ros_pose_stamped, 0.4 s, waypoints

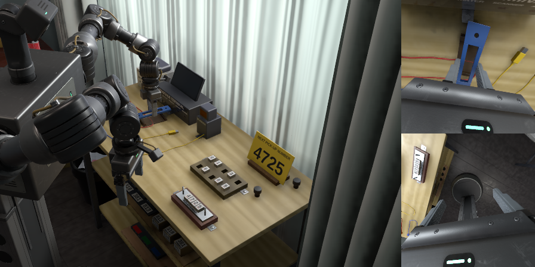R 372 -107 332, 0 0 -100, 0 -100 0, 110. L 170 656 50, 0 0 -100, 64 -77 0, 36. Base. Camera 751 -957 1164, -18 79 -59, 97 22 0
right_pose: {position: {x: 0.3716, y: -0.1074, z: 0.3322}, orientation: {x: 1.000, y: 0.000, z: 0.000, w: 0.000}}
right_gripper: {position: 0.1100}
left_pose: {position: {x: 0.1699, y: 0.6556, z: 0.0503}, orientation: {x: 0.939, y: 0.343, z: 0.000, w: 0.002}}
left_gripper: {position: 0.0358}
base: {forward: 0.0000, left: 0.0000, turn_left: 0.000}

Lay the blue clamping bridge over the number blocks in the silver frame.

right_pose: {position: {x: 0.3714, y: -0.1079, z: 0.3323}, orientation: {x: 1.000, y: 0.000, z: 0.000, w: 0.000}}
left_pose: {position: {x: 0.1951, y: 0.6144, z: 0.1102}, orientation: {x: 0.958, y: 0.288, z: 0.001, w: 0.001}}
left_gripper: {position: 0.0000}
